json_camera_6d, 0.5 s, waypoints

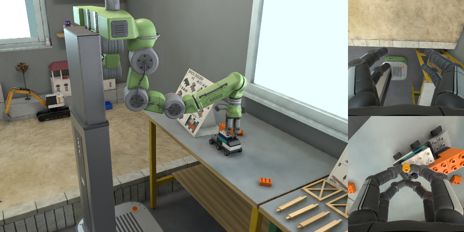R 278 79 1538, -1 92 39, 4 -39 92, 9, tips 18 -11 146, 18 14 145, -18 4 145, -18 -6 145. L -500 -315 2181, -2 92 40, 86 -19 47, 72, tips 18 44 147, 18 -44 146, -18 -43 147, -18 43 147. Base. Camera 798, 2 -92 -40
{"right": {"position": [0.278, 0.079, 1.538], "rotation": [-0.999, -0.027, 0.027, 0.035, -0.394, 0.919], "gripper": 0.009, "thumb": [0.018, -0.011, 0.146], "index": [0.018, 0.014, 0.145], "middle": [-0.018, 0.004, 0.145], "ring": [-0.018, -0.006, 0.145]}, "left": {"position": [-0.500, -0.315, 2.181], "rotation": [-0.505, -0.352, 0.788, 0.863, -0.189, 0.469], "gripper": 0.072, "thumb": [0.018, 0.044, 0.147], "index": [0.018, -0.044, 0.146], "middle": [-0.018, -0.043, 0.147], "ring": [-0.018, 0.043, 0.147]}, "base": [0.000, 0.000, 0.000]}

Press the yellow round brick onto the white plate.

{"right": {"position": [0.278, 0.078, 1.538], "rotation": [-0.999, -0.028, 0.026, 0.035, -0.392, 0.919], "gripper": 0.013, "thumb": [0.018, -0.014, 0.146], "index": [0.018, 0.015, 0.146], "middle": [-0.018, 0.006, 0.146], "ring": [-0.018, -0.008, 0.145]}, "left": {"position": [-0.500, -0.316, 2.181], "rotation": [-0.505, -0.353, 0.788, 0.863, -0.190, 0.469], "gripper": 0.072, "thumb": [0.018, 0.044, 0.147], "index": [0.018, -0.044, 0.146], "middle": [-0.018, -0.044, 0.147], "ring": [-0.018, 0.044, 0.147]}, "base": [0.000, 0.000, 0.000]}
